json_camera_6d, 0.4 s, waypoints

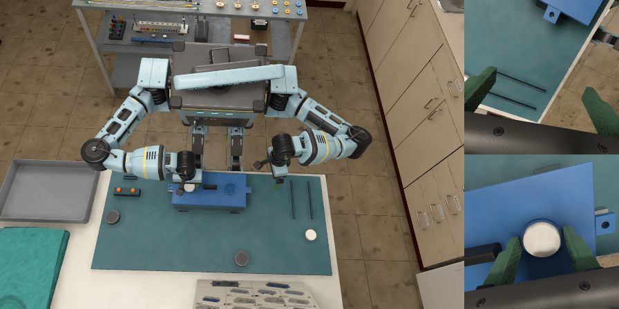R -178 132 1344, -5 49 87, -100 -4 -4, 54. L 160 75 1260, -6 48 87, -18 -87 47, 110. Base. Camera 1358, 5 -48 -88
{"right": {"position": [-0.178, 0.132, 1.344], "rotation": [-0.012, 0.871, -0.491, -0.999, -0.036, -0.040], "gripper": 0.054}, "left": {"position": [0.160, 0.075, 1.260], "rotation": [-0.983, 0.128, -0.132, -0.176, -0.867, 0.466], "gripper": 0.110}, "base": [0.000, 0.000, 0.000]}

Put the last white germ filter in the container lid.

{"right": {"position": [-0.182, 0.127, 1.329], "rotation": [-0.011, 0.870, -0.494, -0.999, -0.034, -0.038], "gripper": 0.054}, "left": {"position": [0.170, 0.091, 1.263], "rotation": [-0.964, 0.203, -0.173, -0.261, -0.853, 0.453], "gripper": 0.070}, "base": [0.000, 0.000, 0.000]}
